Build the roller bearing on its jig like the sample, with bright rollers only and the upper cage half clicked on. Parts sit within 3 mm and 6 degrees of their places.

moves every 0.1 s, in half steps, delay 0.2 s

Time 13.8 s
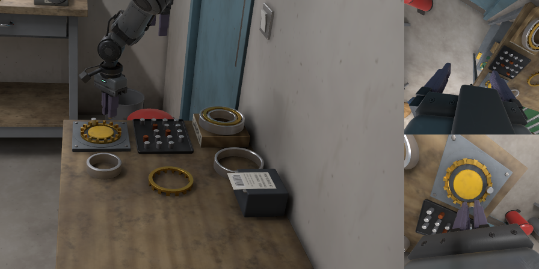C528 R447701640500600500423500563015e479587587 L477652706500600500543500410094e394628722

R457508498500492500500e493522514
R478514499501494502500
R494514501
R500510500
R500506500
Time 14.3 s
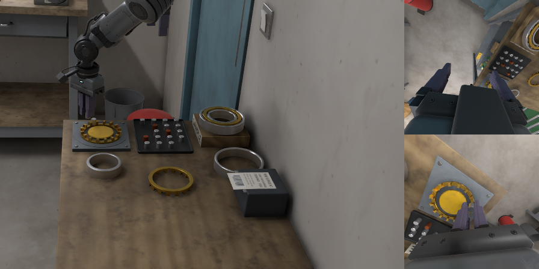C528 R432703640500600500418500557015e477594591 L477652707500600500543500410094e394628722

hold
hold
hold
hold
R500508500499500498500
R500518500
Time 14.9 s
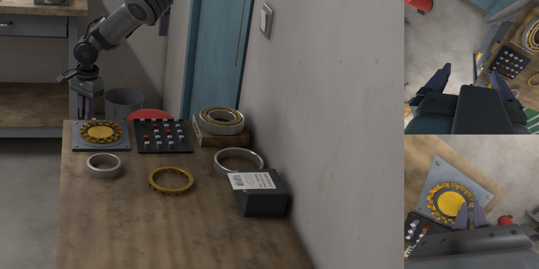C528 R432704640500600500418499557015e477594591 L477652706500600500543500410094e394628722

R500522500
R500520500e491512495
R500514500e488514488
R500508500e490510487
Re495506494
